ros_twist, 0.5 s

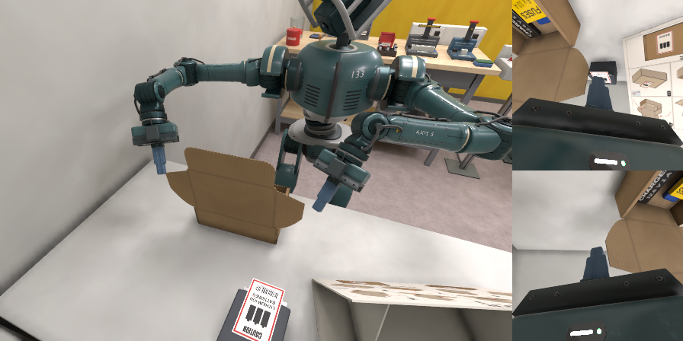R 522 -418 188, 57 30 -76, -46 89 0, 0. L 537 6 190, 55 -35 -76, 53 85 -1, 0. Base. Camera 935 -34 628, -72 -20 -66, -27 96 0

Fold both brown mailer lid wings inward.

right_twist: {linear: {x: 0.030, y: 0.049, z: -0.010}, angular: {x: 0.00, y: -0.02, z: 0.02}}
right_gripper: {position: 0.000}
left_twist: {linear: {x: 0.032, y: -0.050, z: -0.010}, angular: {x: 0.00, y: 0.00, z: 0.00}}
left_gripper: {position: 0.000}
cmd_vel: {linear: {x: 0.000, y: 0.000}, angular: {z: 0.000}}
